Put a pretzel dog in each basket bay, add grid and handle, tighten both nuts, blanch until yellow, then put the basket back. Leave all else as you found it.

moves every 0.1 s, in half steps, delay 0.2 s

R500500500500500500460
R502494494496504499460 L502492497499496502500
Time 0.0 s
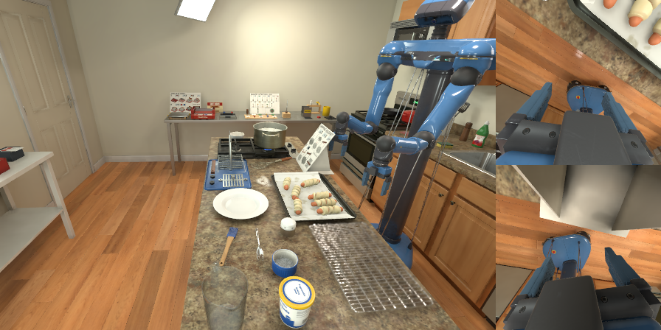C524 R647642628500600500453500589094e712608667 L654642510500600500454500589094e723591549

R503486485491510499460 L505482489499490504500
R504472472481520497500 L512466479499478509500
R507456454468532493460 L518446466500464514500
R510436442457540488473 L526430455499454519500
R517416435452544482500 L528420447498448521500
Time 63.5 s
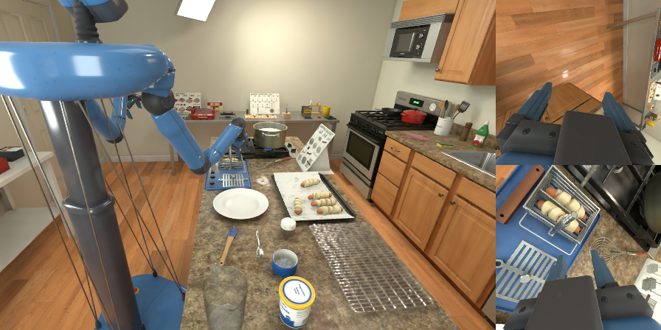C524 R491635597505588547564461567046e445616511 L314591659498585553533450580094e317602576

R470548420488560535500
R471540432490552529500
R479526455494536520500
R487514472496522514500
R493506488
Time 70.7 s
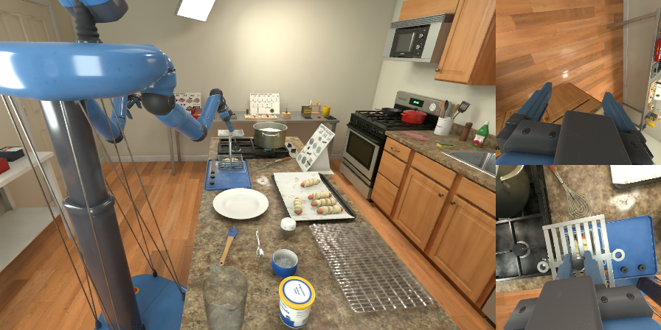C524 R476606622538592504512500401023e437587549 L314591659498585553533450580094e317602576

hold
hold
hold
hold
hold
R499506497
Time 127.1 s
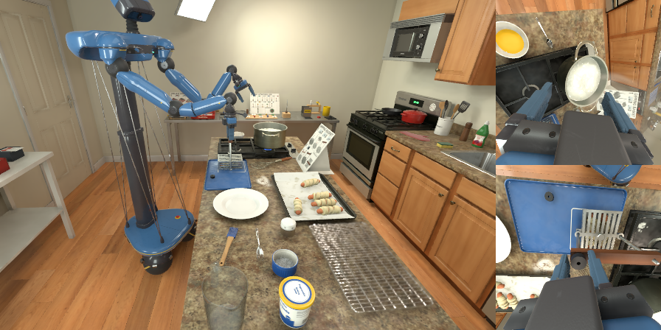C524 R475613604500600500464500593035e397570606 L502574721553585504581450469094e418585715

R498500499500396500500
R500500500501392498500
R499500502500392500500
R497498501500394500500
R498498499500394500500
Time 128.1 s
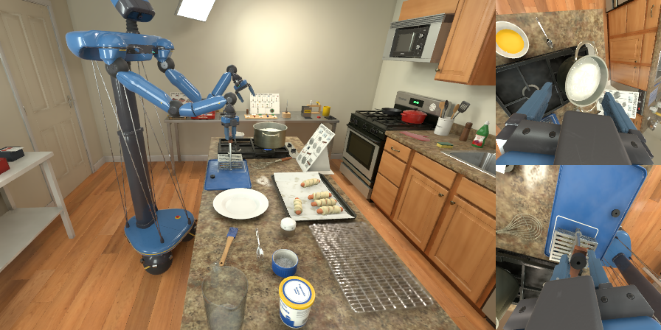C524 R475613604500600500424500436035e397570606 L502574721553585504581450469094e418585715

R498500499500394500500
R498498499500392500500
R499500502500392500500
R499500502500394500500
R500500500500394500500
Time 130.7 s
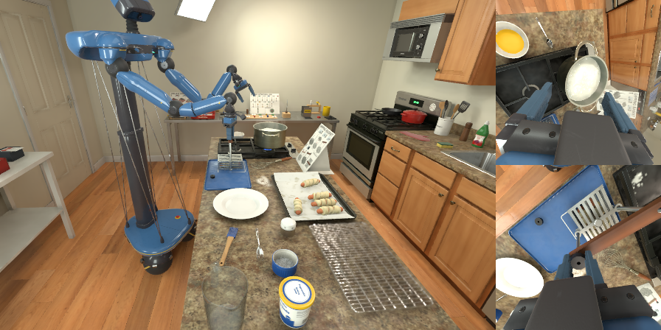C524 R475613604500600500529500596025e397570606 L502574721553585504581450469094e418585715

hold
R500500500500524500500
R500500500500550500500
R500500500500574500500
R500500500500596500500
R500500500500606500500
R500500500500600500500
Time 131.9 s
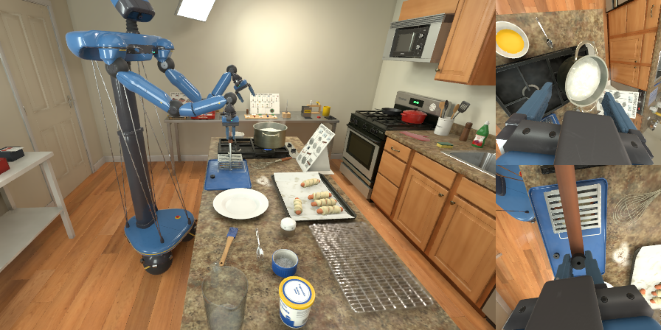C524 R476613604500600500599500513025e397570606 L502574721553585504581450469094e418585715

R500500500500536500500
R500500500500536500500
R498500499500534500500
R498500499500534500500
R500500500500536500500
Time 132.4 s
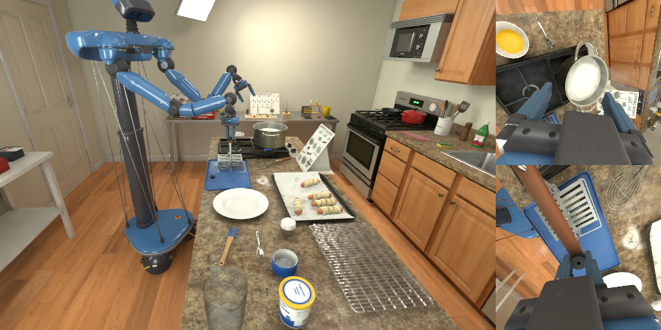C524 R476613604500600500598500478025e397570606 L502574721553585504581450469094e418585715

R499500502500536500500
R499500502500540500500
R500500500500564500500
R498500499500590500500
R498500499500604500500
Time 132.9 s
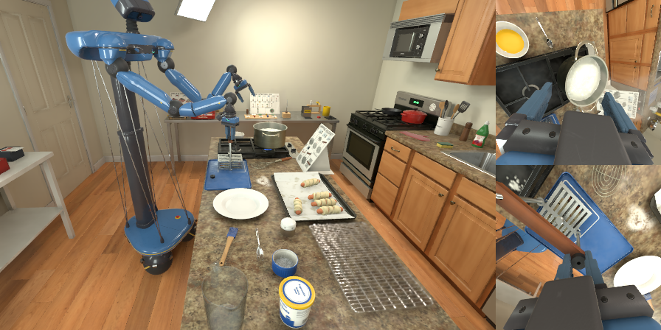C524 R476613604500600500584500445025e397570606 L502574721553585504581450469094e418585715

R499500502500606500500
R499500502500606500500
R499500502500606500500
R499500502500606500500
R499500502500602500500
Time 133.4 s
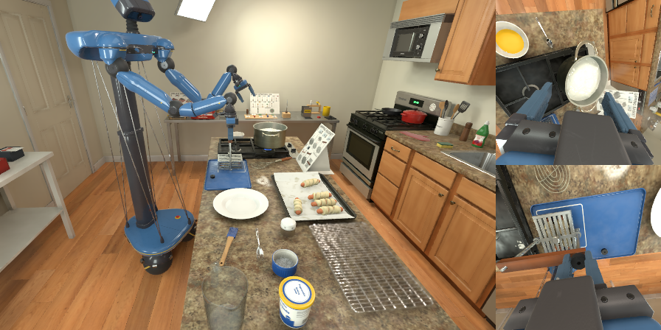C524 R476613604500600500504500400025e397570606 L502574721553585504581450469094e419585715

R499500502500576500500
R499498502500550500500
R499498502500538500500
R499498502501534498500
R499500502501534498500
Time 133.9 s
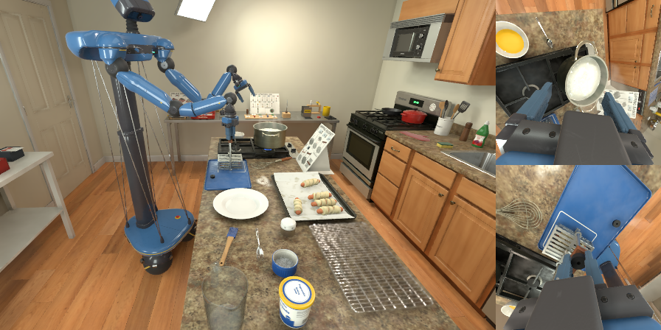C524 R475613604500600500431500428025e397570606 L502574721553585504581450469094e418585715

R499498502500540500500
R499498502500566500500
R499500502500592500500
R499500502501604498500
R499498502501600498500
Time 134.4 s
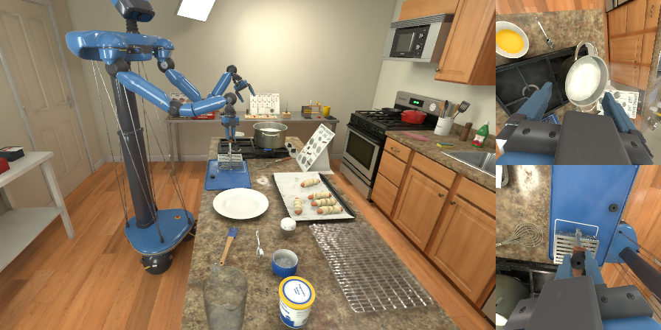C524 R475613604500600500407500464025e397571606 L502574721553585504581450469094e418585715

R499498502500576500500
R501498503500550500500
R501498503500538500500
R499498502500534500500
R500498500500534500500
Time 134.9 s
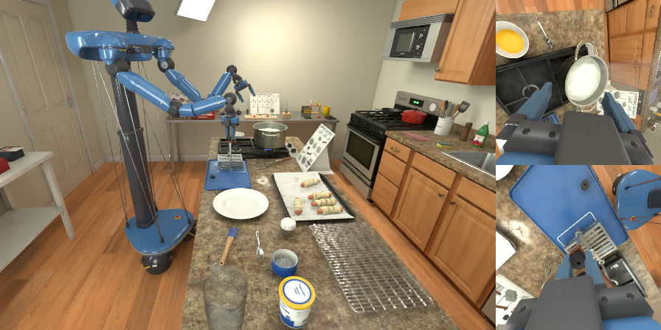C524 R475613604500600500409500541025e397571606 L502574721553585504581450469094e418585715

R500500500501540498500
R499498502501566498500
R499498502500586500500
R499498502500566500500
R499498502500534500500
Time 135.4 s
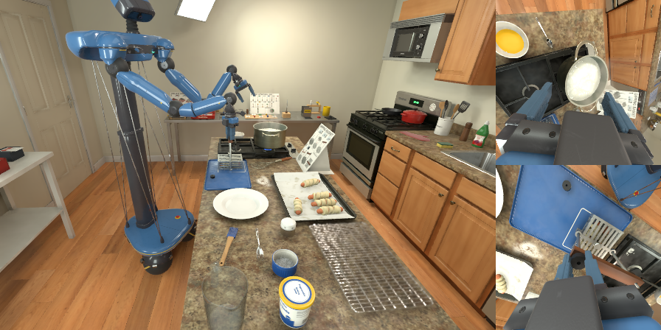C524 R475613604500600500435500576025e397571606 L502574721553585504581450469094e418585715

R499498502500520500500
R500498500500518500500
R500498500500518500500
R499498502500516500510
R499498502500510500500
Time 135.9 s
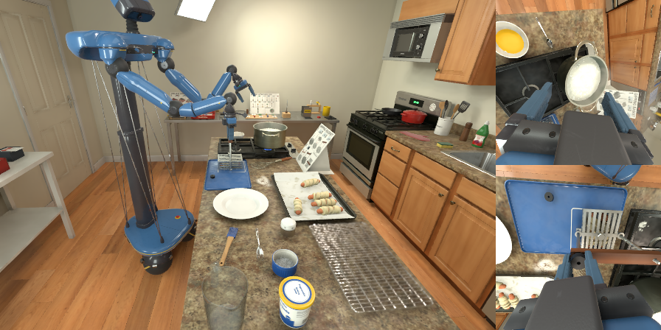C524 R475613604500600500469500595025e397571606 L502574721553585504581450469094e419585715

hold
hold
hold
hold
R500500500500496500500
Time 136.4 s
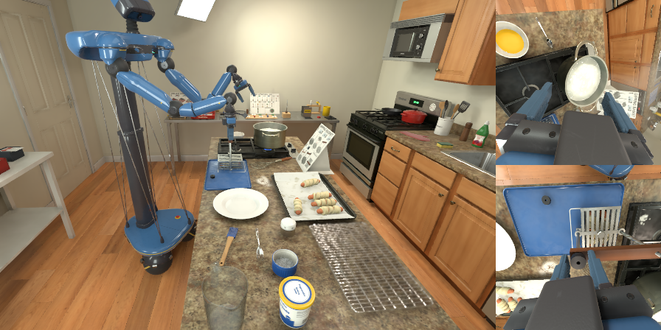C524 R475613604500600500476500597035e397571606 L502574721553585504581450469094e418585715

R501500498500484500500
R498502499500472500500
R498500499500466500500
R500500500500466500500
R500500500500466500500
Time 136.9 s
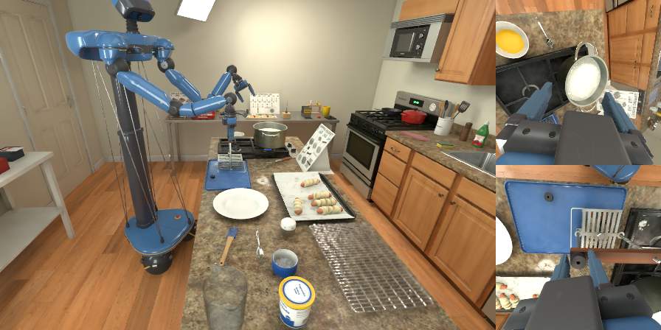C524 R475613604500600500465500594035e397571606 L502574721553585504581450469094e418585715

R499500502500466500500
R498498499500468500500
R498498499500462500500
R500500500500438500500
R500500500500418500500
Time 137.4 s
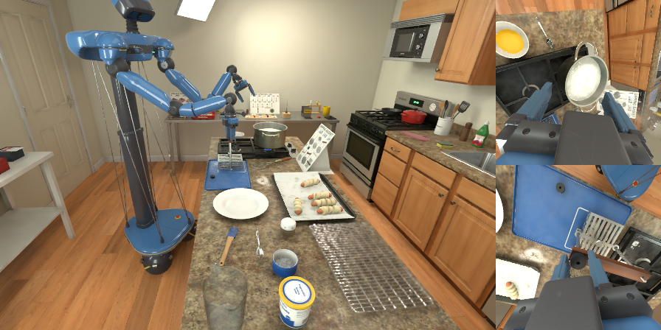C524 R475613604500600500437500578035e397571606 L502574721553585504581450469094e418585715

R500498500500430500500
R499498502500454500500
R499500502500466500500
R498500499500468500500
R498500499500466500500
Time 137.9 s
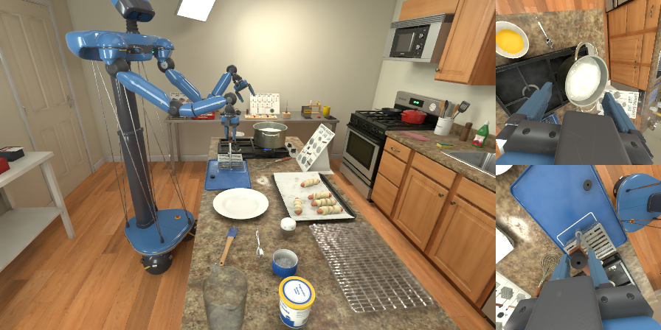C524 R476613604500600500405500530035e397571606 L502574721553585504581450469094e418585715

R500500500500462500500
R500500500500440500500
R500498500500414500500
R500498500500402500500
R500498500500404500500
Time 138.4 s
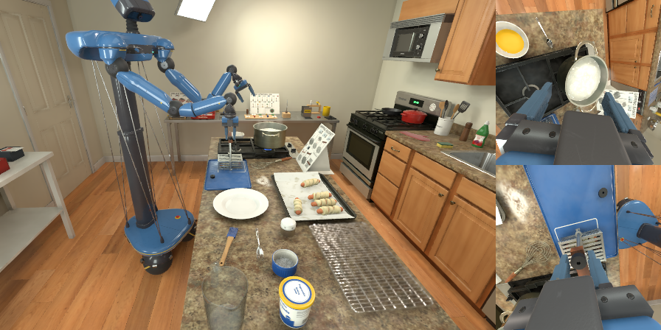C524 R476614604500600500401500489035e397571606 L502574721553585504581450469094e418585715

R498500499500428500500
R498500499500454500500
R499500502500464500500
R499498502500468500500
R500498500500468500500
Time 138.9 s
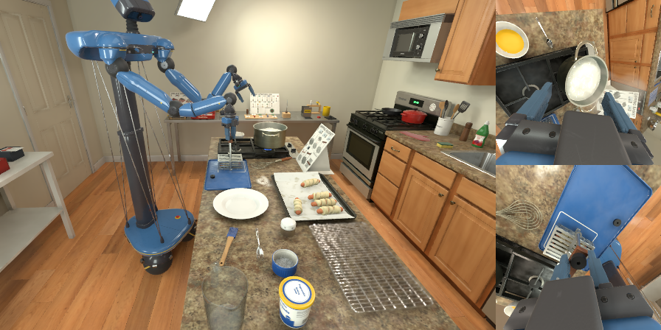C524 R475614604500600500435500424035e397571606 L502574721553585504581450469094e418585715

R500500500500462500500
R498500499500438500500
R498500499500414500500
R500498500500402500500
R500498500500404500500
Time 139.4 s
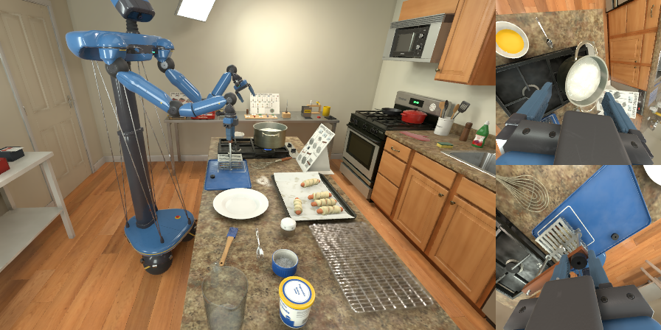C524 R475614604500600500471500404035e397571606 L502574721553585504581450469094e418585715

R500500500500428500500
R500500500498454499500
R497498501498464499500
R497500501500468500500
R500500500500468500500
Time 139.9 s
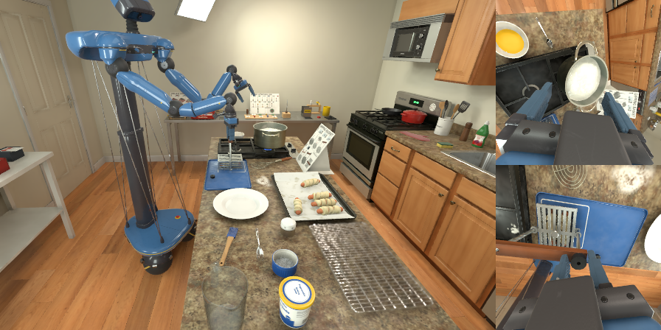C524 R476614604500600500544500410035e397571606 L502574721553585504581450469094e418585715

R500498500500466500500
R500498500500456500500
R500500500500450500500
R500500500500466500500
hold
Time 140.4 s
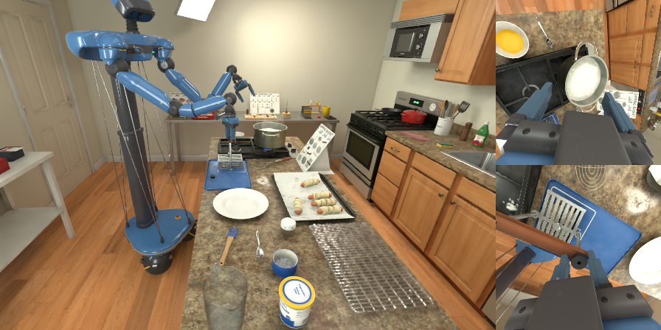C524 R475613604500600500573500431035e397571606 L502574721553585504581450469094e418585715

hold
R498498499500500500480
hold
hold
R499500502
hold
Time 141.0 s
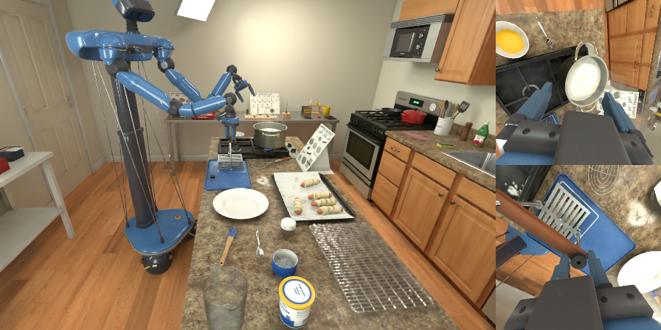C524 R475613604500600500582500443035e397571606 L502574721553585504581450469094e418585715

hold
hold
hold
R499506502500516500500
R499510502500538500500
R499510502500568500500
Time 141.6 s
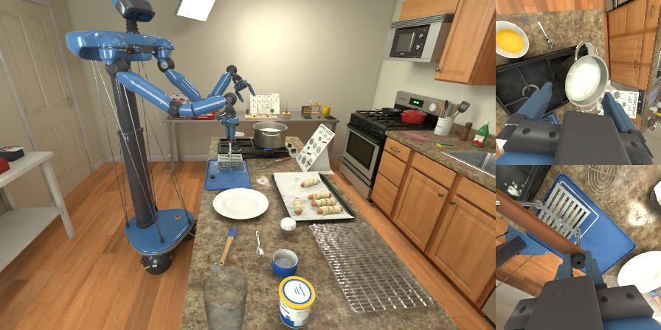C524 R475613604500600500581500442025e397571606 L502574721553585504581450469094e418585715

R499510502500594500500
R499510502500606500500
R499510502500610500500
R499510502502610501500
R500510500502610501500
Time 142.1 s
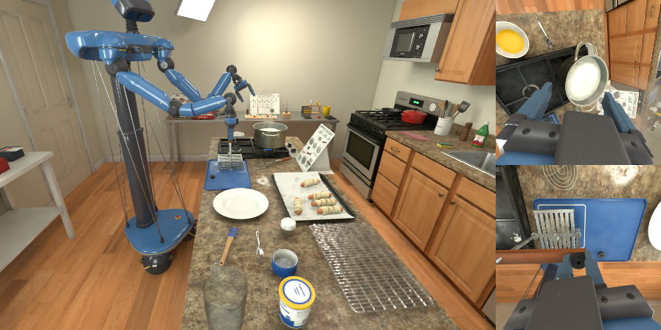C524 R475613604501600500517500401025e397571606 L501574721553584504581450469094e418585715

R500510500502610501500
R500510500502610501500
R500510500500610500500
R500510500500610500500
R500510500502610501500
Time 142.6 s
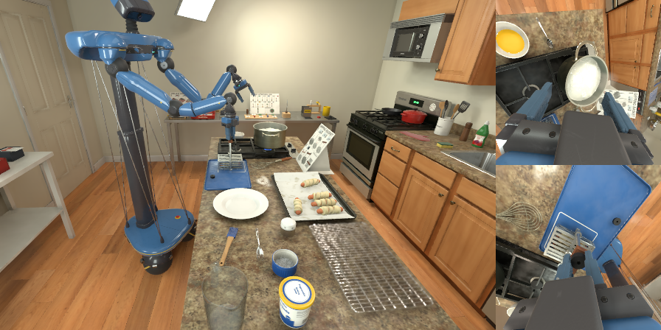C524 R475613604500600500423500436025e397570606 L501574721553584504581450469094e418585715

R500510500500610500500
R500510500500610500500
R500510500500602500500
R500510500500564500500
R498510499500524500500
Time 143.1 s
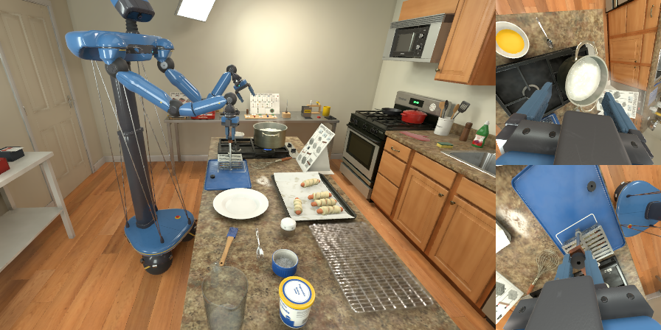C524 R476614604500600500406500533025e397570606 L501574721553584504581450469094e418585715

hold
hold
R498510499502522501500
R498510499502536501500
R497510501500528500500
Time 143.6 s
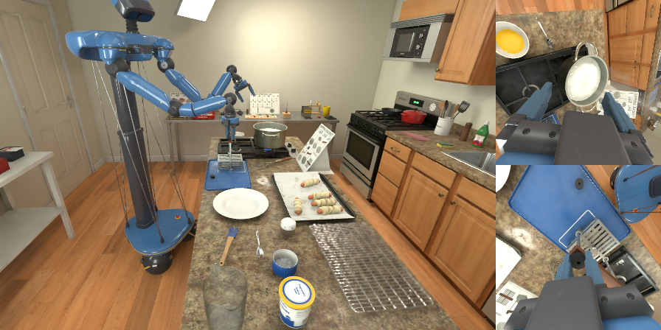C524 R476614604500600500414500551025e397570606 L501574721553584504581450469094e418585715

hold
hold
R498508499
hold
R498508499502506501500
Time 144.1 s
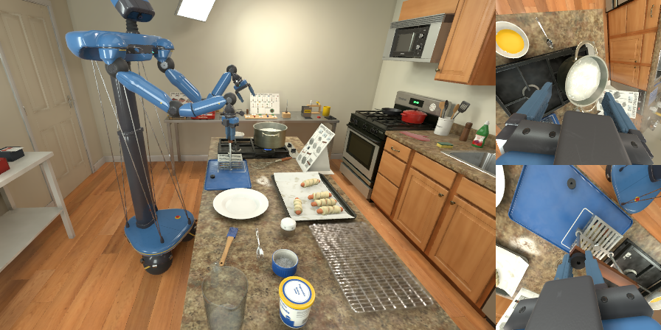C524 R476614604501600500422501563026e397571606 L501574721553584504581450469094e419585715

R498508499502530501500
R497508501499550502500
R497508501499538502500
hold
hold
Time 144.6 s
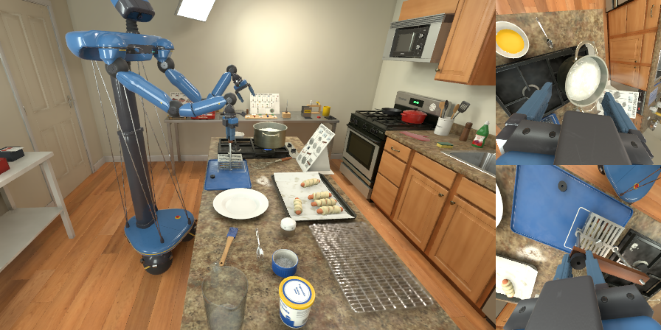C524 R476614604501600500438501578028e397571606 L501574721553585504581450469094e418585715

R500500500500500500500
hold
hold
hold
R500500500500500500513
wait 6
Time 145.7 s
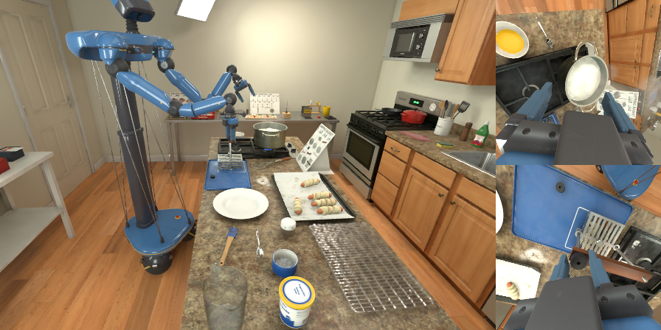C524 R476614604501600500440501580040e397571606 L502574721553585504581450469094e419585715

R497488501500502500500
R497476501502502501497
R498466496503494499500
R498460489502484497500
R496476478506466492500
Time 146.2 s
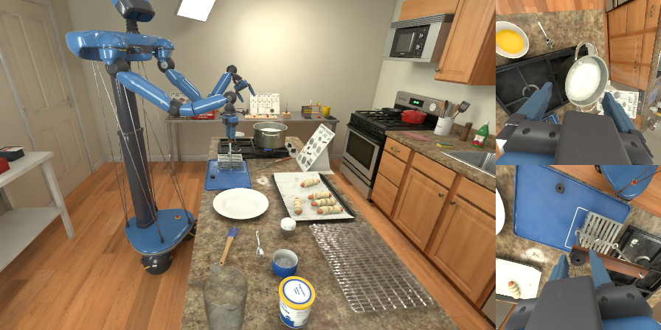C524 R475611604500600500440500580040e397570606 L502574721553585504581450469094e419585715

R489500469511446488500
R484522463507432486500
R482534459503428485500
R478548461499426487500
R477558463495424489500
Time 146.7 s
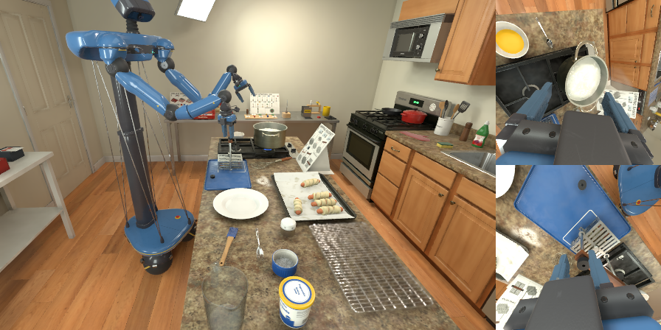C524 R473610596509599508411504545037e393575601 L502574721553585504581450469094e419585715

R471566464492424494500
R467570466488424497500
R465576467487424498500
R462578467488424499500
R458578469489426502500
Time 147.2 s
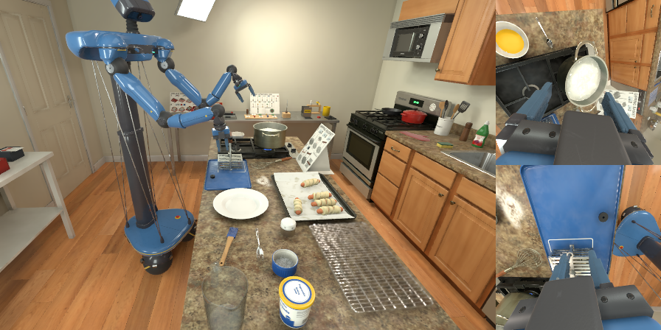C524 R465627586509599508404511473037e384584597 L502574721553585504581450469094e419585715

R455578470489426505500
R457570474491432506500
R461560479492442504500
R471542486495458504500
R482526491496474502500
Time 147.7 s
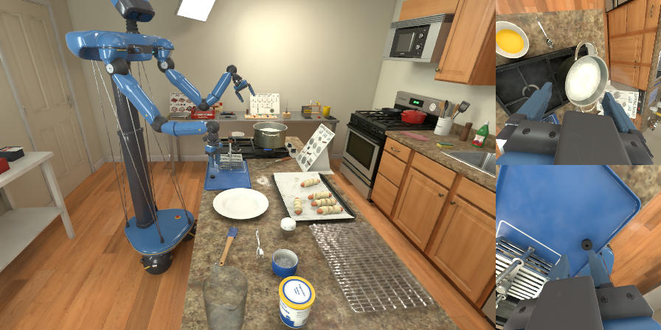C524 R454648578501600503443503418037e376591595 L502574721553585504581450469094e419585715

R492510494497488501500
hold
hold
R502514501500498500500
R503530499
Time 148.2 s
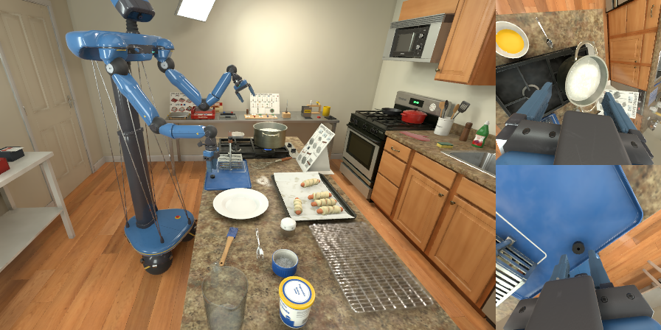C524 R450653576500600500458500409037e373593596 L502574721553585504581450469094e418585715

R503536499
R503538499500498500500
R501534498
R500526500
R500514500
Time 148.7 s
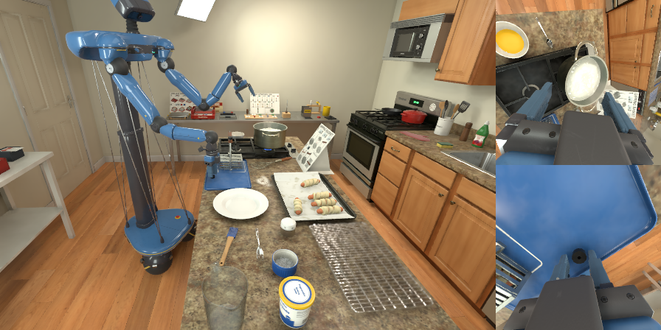C524 R451662576499600500460500408037e374592595 L502574721553585504581450469094e418585715

hold
hold
R497500501500500500478
hold
hold
hold
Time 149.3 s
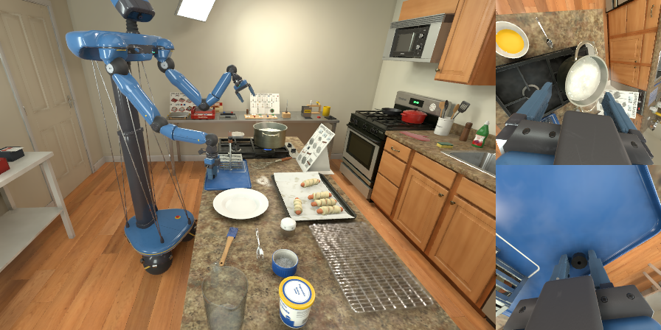C524 R451665576500600500460500408037e375591595 L502574721553585504581450469094e418585715

hold
hold
R500496500
R500484500
R503466499
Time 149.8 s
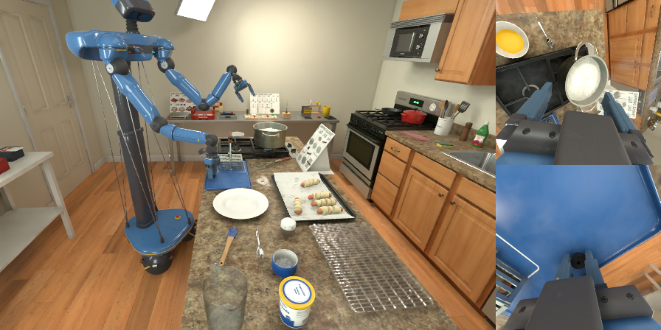C524 R451665576500600500460500408026e375591595 L502574721553585504581450469094e418585715

R513444502499496497500
R529426503496490495500
R550422507494484491500
R565422510493478488500
R569422512492476487500
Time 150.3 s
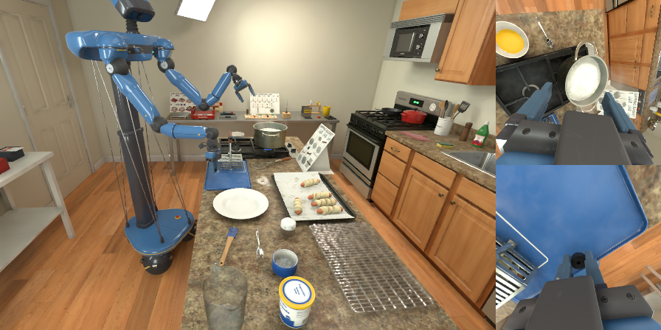C524 R454653576502600499463500407026e375591596 L502574721553585504581450469094e418585715

R568420514492476487500
R565418517492476487500
R562416519492476487500
R557416526491472489500
R553418533489468491500
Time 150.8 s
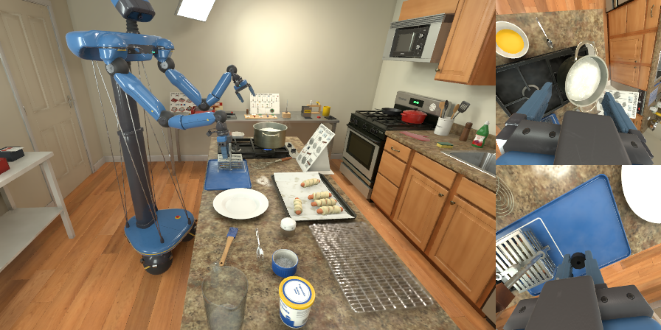C524 R473631580515599493485496401026e386583597 L502574721553585504581450469094e418585715

R547422548488462492500
R540428563489454495500
R526442580489444502500
R512456590488436507500
R498474597489430509500
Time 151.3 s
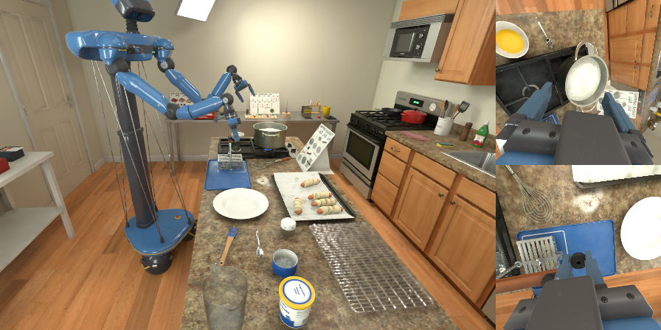C524 R487609591525596491519486403026e395573603 L502574721553585504581450469094e418585715

R483490602491428513500
R473502602492428516500
R465512599492426519500
R457520594494426520500
R451522588497428519500
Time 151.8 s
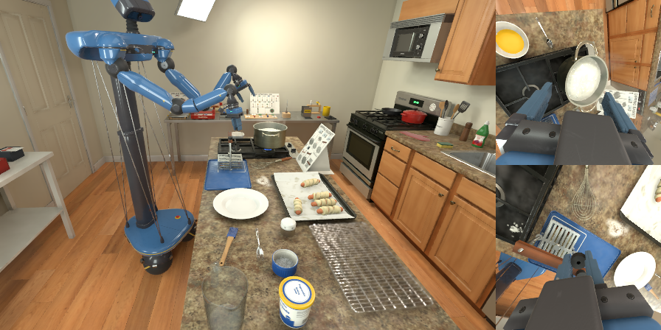C524 R486603619519598496576483438026e398569614 L502574721553585504581450469094e418585715

R452522576498436518500
R458518563499446516500
R469510542499462512500
R482504524501478506500
R491504511501490503500
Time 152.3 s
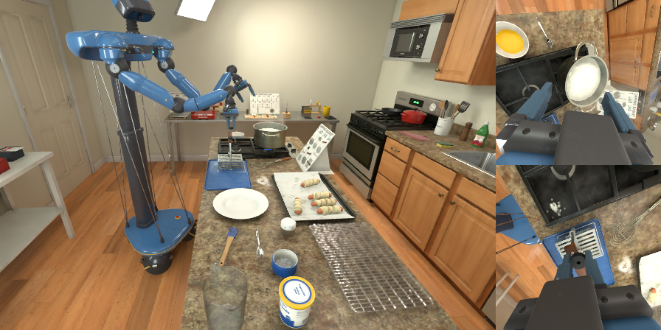C524 R474609641503600500600497497026e396569625 L502574721553585504581450469094e419585715

hold
hold
hold
R501498491
R502500482
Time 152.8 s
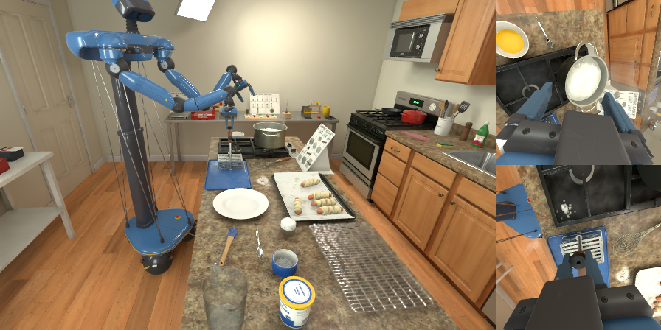C524 R471610645500600500600500507026e396569626 L502574721553585504581450469094e418585715

R503502478
R502502479
R500500486
hold
hold
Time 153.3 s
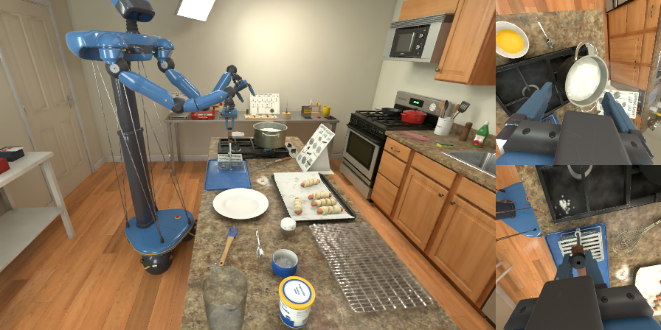C524 R472610641500600500600500507026e396570624 L502574721553585504581450469094e418585715

hold
hold
R500500500
R500502500
R500504500
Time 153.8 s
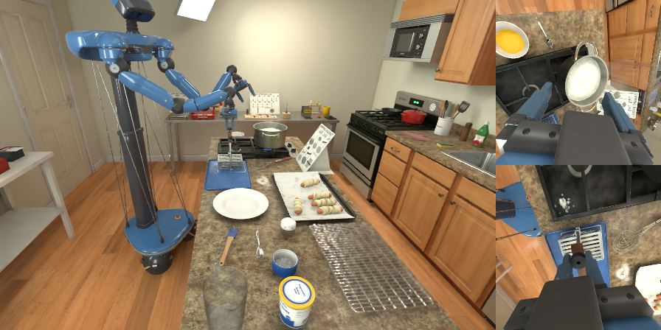C524 R472610640500600500600500507026e396570624 L502574721553585504581450469094e418585715

R500506500
R500506500
R497506501
R498508499
R500508500
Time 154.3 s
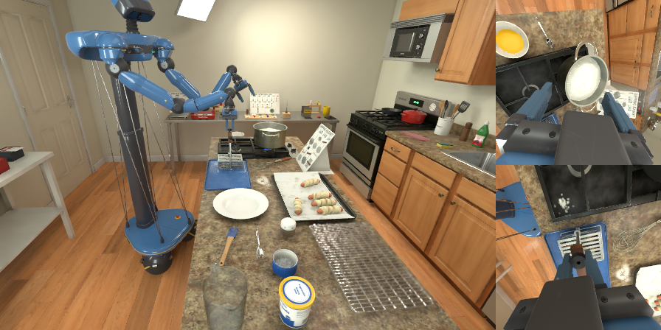C524 R472611640500600500600500507026e396570624 L502574721553585504581450469094e418585715

R500504500
hold
hold
R500502500500522500500
R500502500500546500500
R500502500501572498500
